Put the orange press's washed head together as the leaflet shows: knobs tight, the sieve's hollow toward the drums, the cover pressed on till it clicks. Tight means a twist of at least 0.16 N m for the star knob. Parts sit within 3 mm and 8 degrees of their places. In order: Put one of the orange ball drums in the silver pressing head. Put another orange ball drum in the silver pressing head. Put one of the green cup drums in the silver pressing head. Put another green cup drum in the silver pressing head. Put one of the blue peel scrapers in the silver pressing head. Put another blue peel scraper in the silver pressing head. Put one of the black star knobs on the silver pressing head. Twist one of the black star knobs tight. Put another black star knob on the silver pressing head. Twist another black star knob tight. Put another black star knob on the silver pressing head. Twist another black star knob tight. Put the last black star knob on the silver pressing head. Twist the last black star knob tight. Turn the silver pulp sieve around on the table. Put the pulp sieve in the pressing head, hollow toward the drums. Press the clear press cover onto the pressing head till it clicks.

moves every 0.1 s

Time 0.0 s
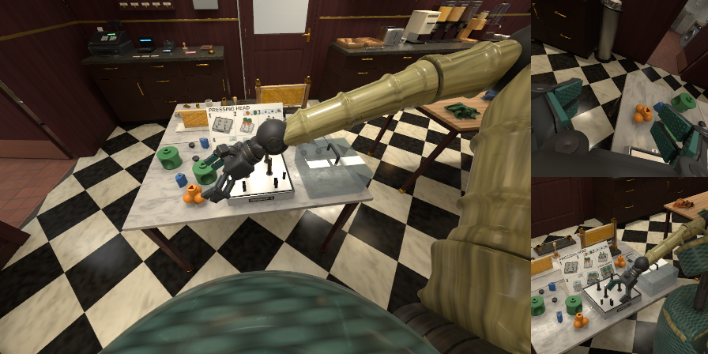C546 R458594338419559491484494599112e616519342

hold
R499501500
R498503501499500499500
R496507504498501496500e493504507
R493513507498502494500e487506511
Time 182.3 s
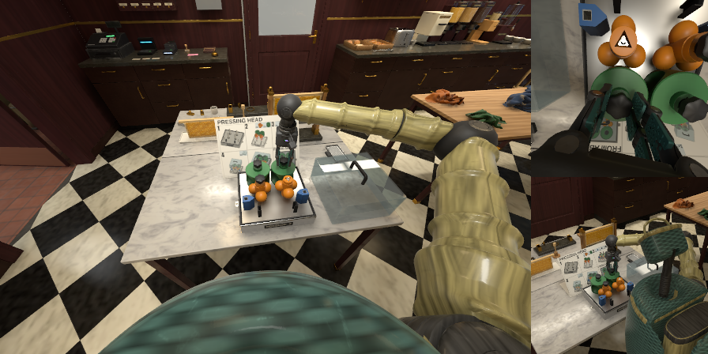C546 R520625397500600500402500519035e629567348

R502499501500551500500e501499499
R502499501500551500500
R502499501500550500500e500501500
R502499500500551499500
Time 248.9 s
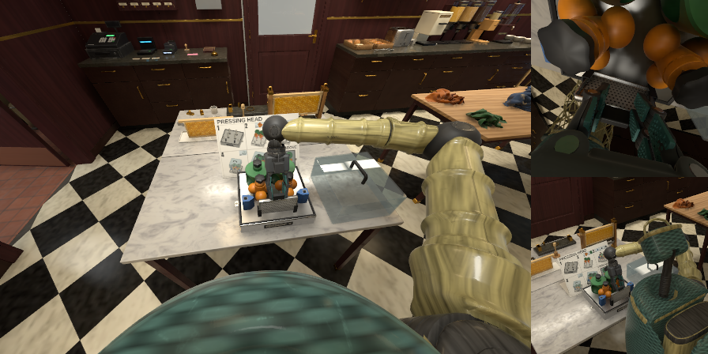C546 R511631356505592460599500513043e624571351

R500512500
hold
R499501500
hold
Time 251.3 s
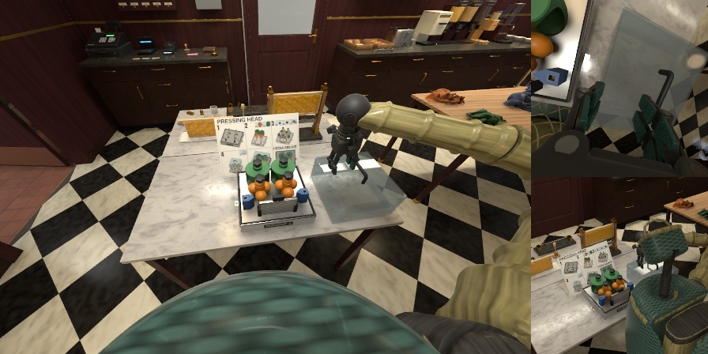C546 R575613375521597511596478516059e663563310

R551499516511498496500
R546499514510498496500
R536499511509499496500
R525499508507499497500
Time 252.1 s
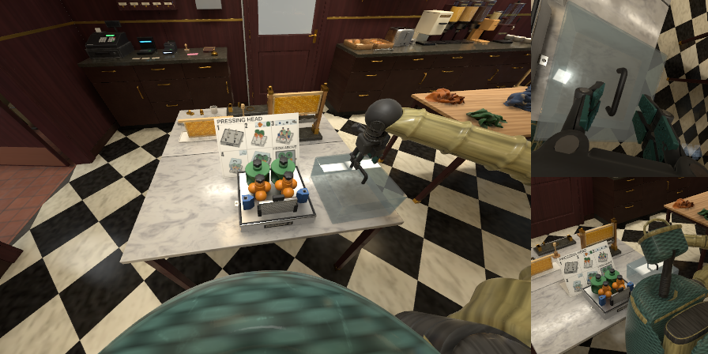C546 R595613381525593526594470515059e673566291

R499500500
R498500501
hold
R498500500
hold
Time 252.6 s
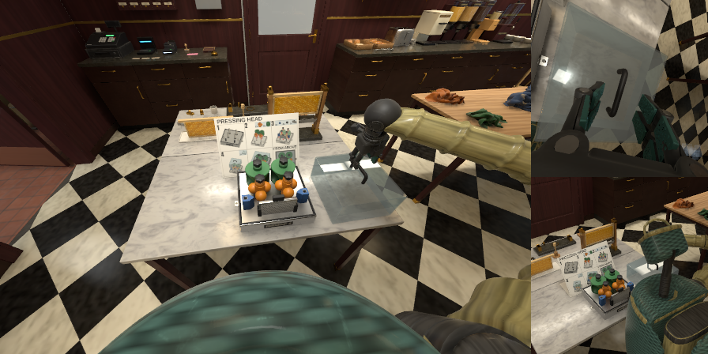C546 R595613382526593526594470515059e673566292

hold
hold
R503511504500500500477
R507522507
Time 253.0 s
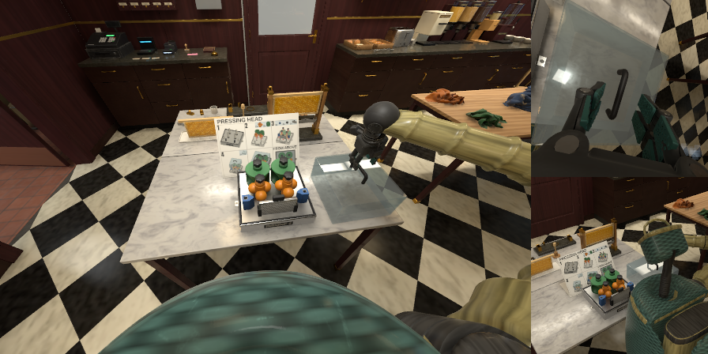C546 R596616383526593526594470514049e673566292

R508527508
R507526506
R504521504
R502513502
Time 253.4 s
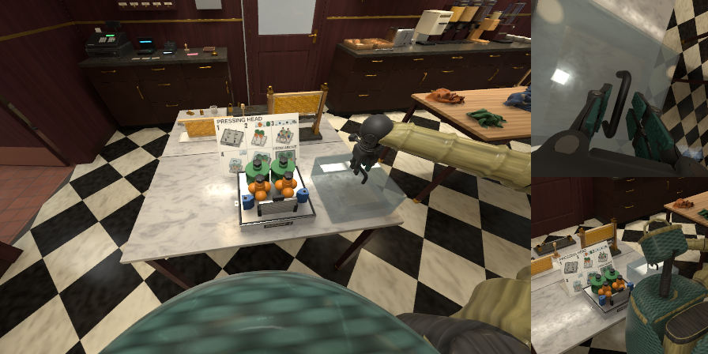C546 R599627385526593526594470514036e673569291

R500507501e501505499
hold
hold
hold
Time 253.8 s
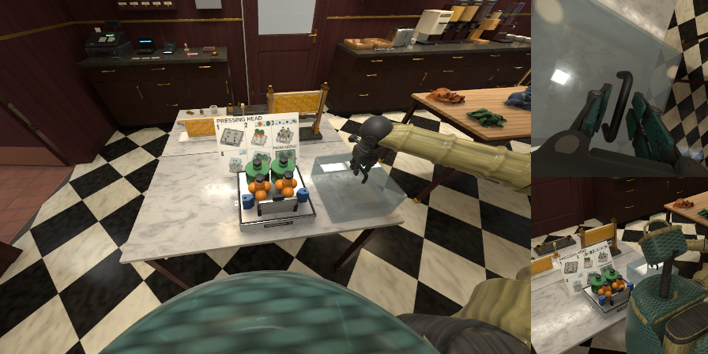C546 R599627386525593526594470515036e673569291

R499499499
hold
R500499499
hold
R500499499
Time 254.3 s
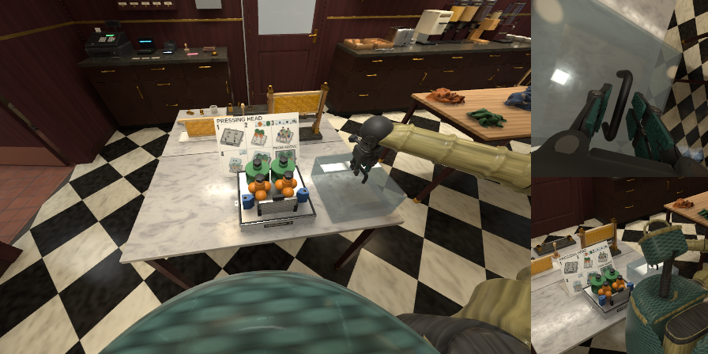C546 R599627385526593526594470515036e673569291

hold
hold
R499500500500500500465
hold
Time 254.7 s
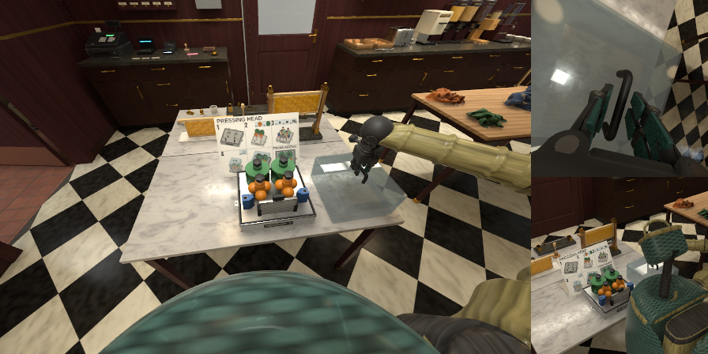C546 R599627385525593526594470515024e673569291

hold
hold
R499497500
R499485500500498500500
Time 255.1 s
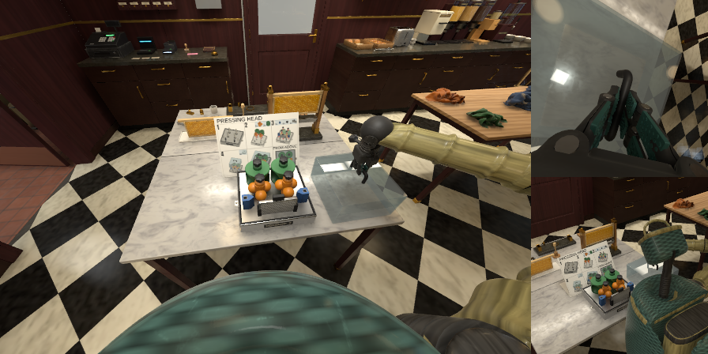C546 R599626385525593526594470515013e673569290

R499469500499496500500
R499453499499494500500
R498442499499492500500
R498439499499491501500
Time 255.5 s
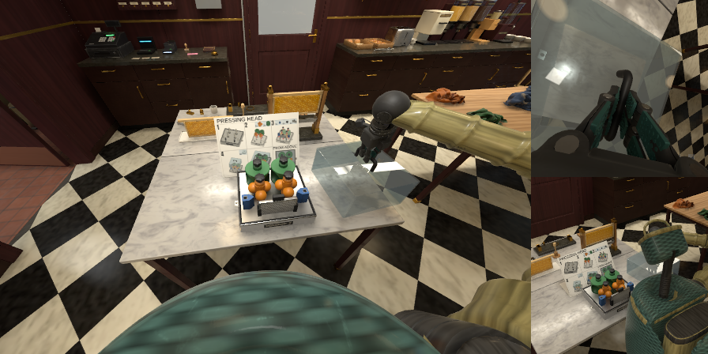C546 R599606385522594525592472527013e674565290

R498440500499490501500e499490501
R496441500499489500500
R492443498499488500500
R482445498499485501500
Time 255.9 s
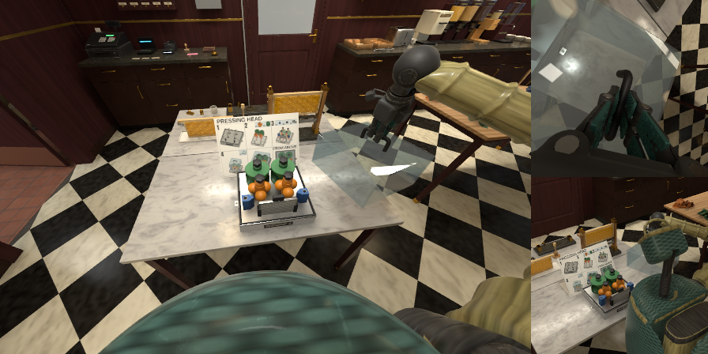C546 R597583385515596525586474545013e672560291

R472449497499482501500
R461459496499480501500
R452471495499479501500e486487525
R446483495500479501500
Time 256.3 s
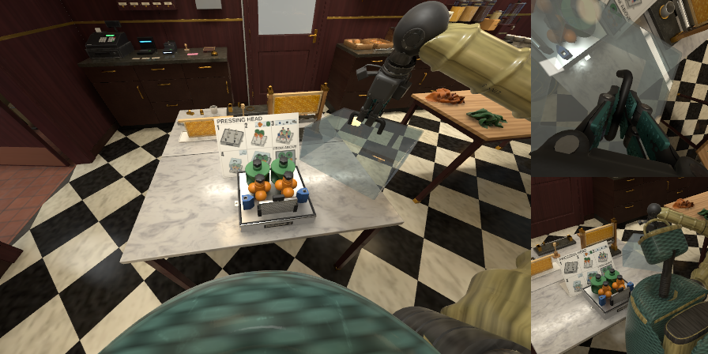C546 R579568383505596527567477570013e667553300

R444492494500479501500
R444498494500479501500
R443500494500479501500
R442501494501480502500e479493529
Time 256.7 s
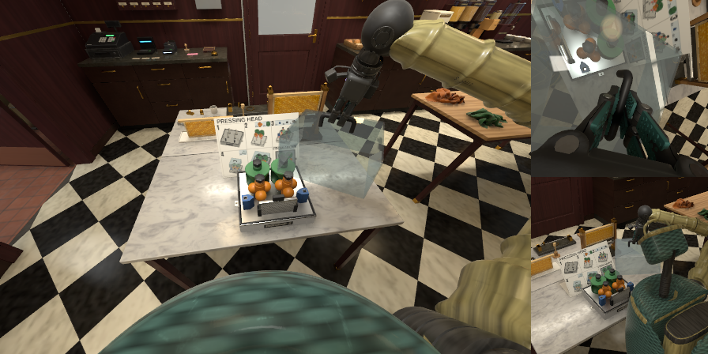C546 R554568381494596527541478589013e660548312

R443501494502480502500e478495529
R444502494502480501500e476495530
R444502493503480501500e474495530
R444503494503481501500e474495529
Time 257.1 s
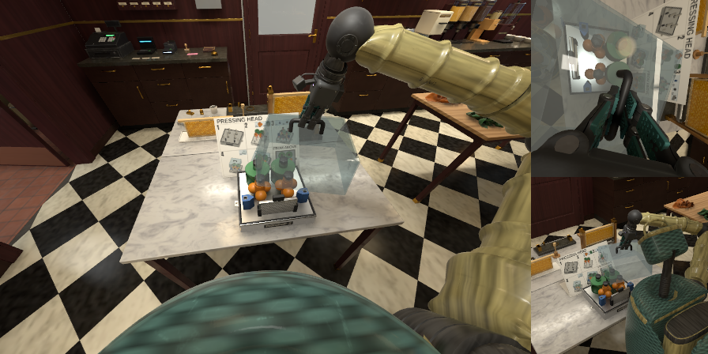C546 R529570379483595527512475596013e649546324

R447504494503482501500e474497528
R453506494503484502500
R459510495503486502500
R472511497503490501500
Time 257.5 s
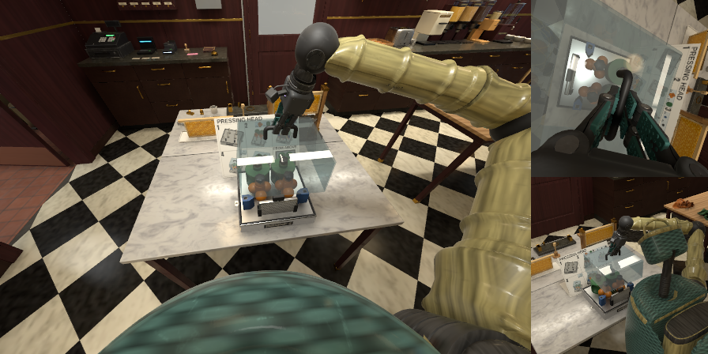C546 R510575377475593526490470595013e639546335

R484510498502495500500
R494505498
R499500499
R500498500500499500500
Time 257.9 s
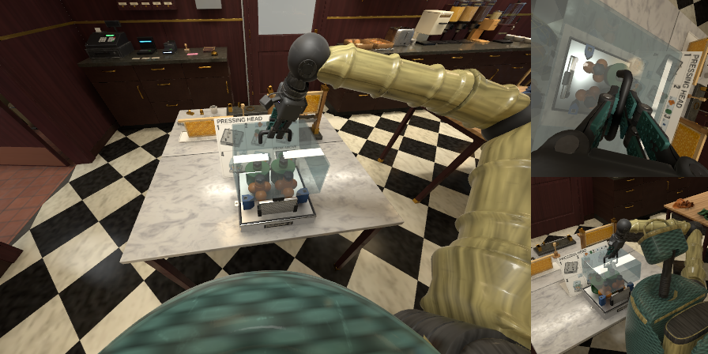C546 R507578377475593526487470594013e637547338

hold
hold
R500504499500501500500
R501512499
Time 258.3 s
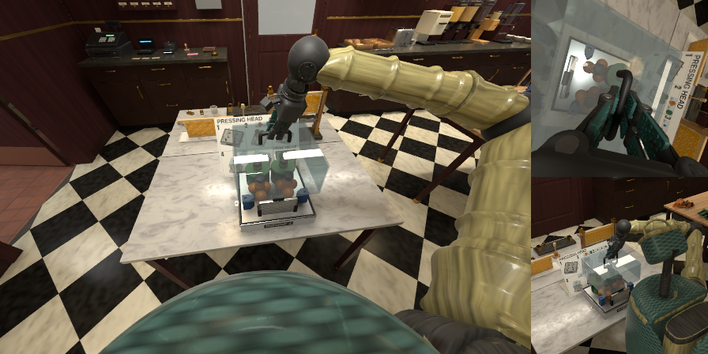C546 R507580377475593526487470594013e637547338

R501518499500501500500e504512500
R501520499
R500525499
R499528499
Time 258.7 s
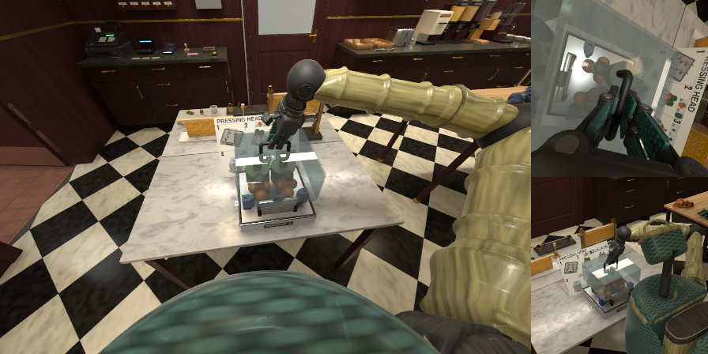C546 R508591377475593527488469594013e638552338

R500531498
R499531499e502518502
R500528499e501517502
R500525499
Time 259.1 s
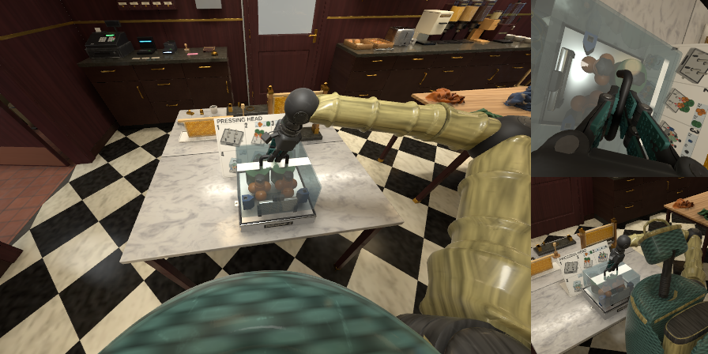C546 R508605377475593527488469594013e639560338

R500518498
R500512498
R499508499
R499506500
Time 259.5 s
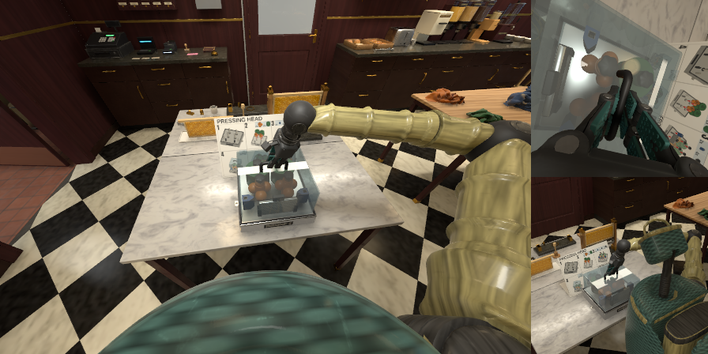C546 R507612377475593526488470595013e639563338

R500502499
hold
hold
R500504500
R500509500
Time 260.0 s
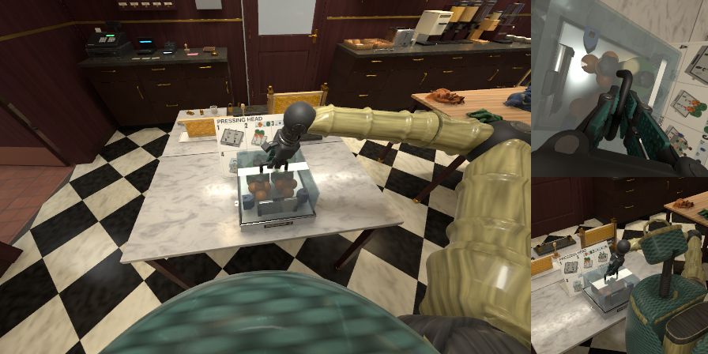C546 R508612377475593527488469594013e639563339

R500514500
R500517500
R501517500499500500500
hold
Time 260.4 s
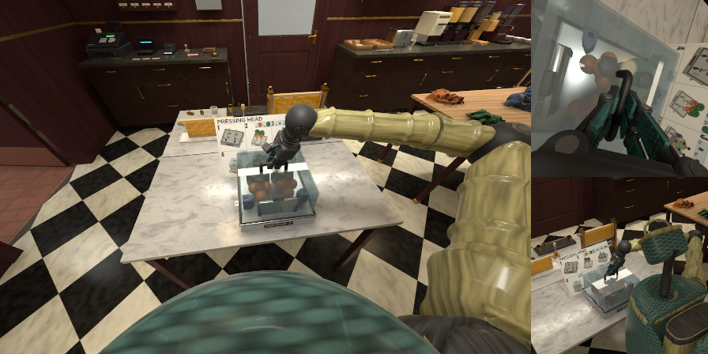C546 R508613378472592528488467594014e640564338

R501511500
R501504500
R501498500
R501492499
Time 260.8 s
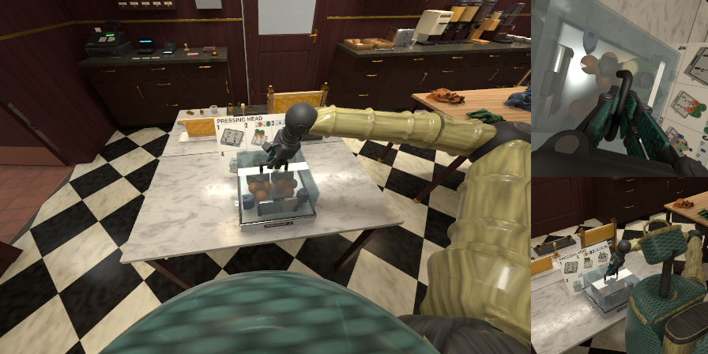C546 R508612377473593527488469594013e640563338

R501491499e497498502
hold
hold
R501493500501500500530
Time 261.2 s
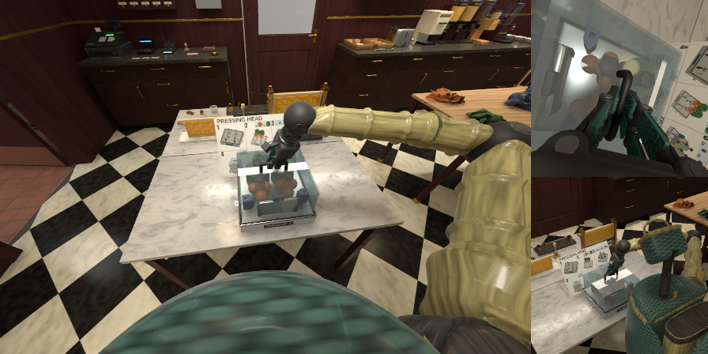C546 R508612377474593526488470595013e639564338

hold
R500495499
hold
R499500500
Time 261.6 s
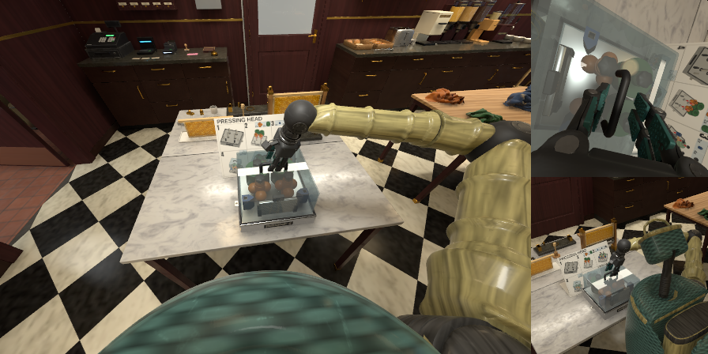C546 R508611377474593527488469594044e639563338

R501488498
R503475495500500500517
R505465489
R505461484e504483493
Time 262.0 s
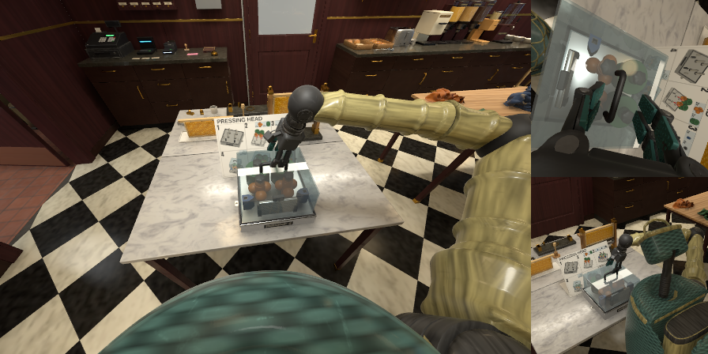C546 R509599374474593527488469594061e641558336

R505461481e504484493
R505465481e503484493
R504472484
R502481488
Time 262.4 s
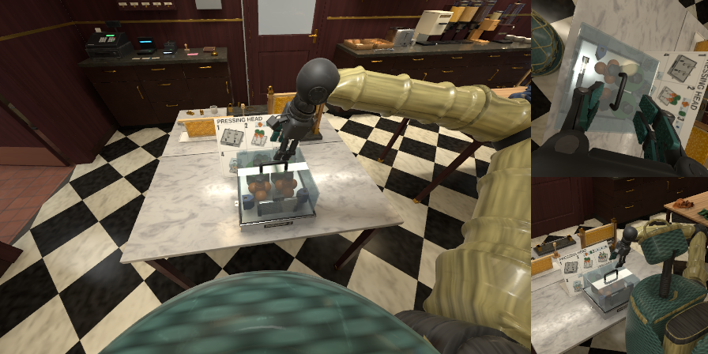C546 R511585366474593527488469594061e643551333

R500491494
R500497498
hold
hold
hold
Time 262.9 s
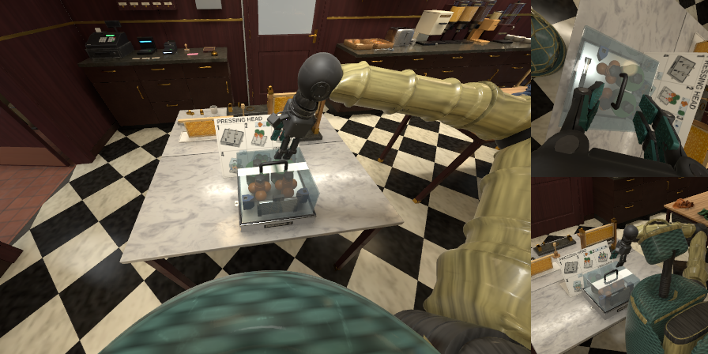C546 R512583365474593527488469594061e643550333

hold
R499501501
hold
hold
hold
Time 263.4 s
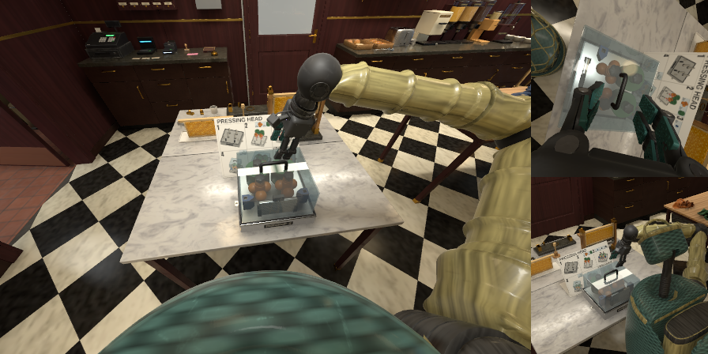C546 R512583366474593527488469594061e643550333

hold
hold
hold
hold
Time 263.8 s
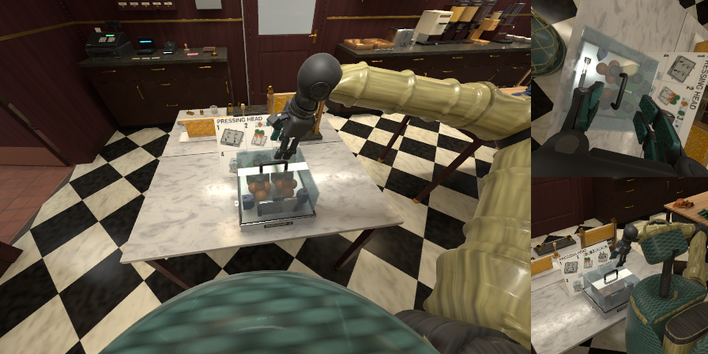C546 R512583366474593527488469594061e643550333

hold
hold
hold
hold
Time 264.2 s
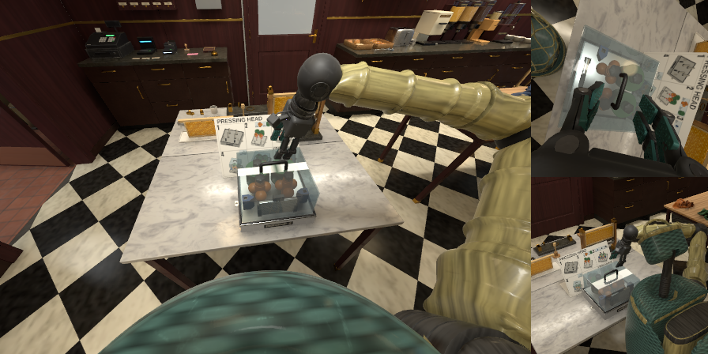C546 R512583366474593527488469594061e643550333

done
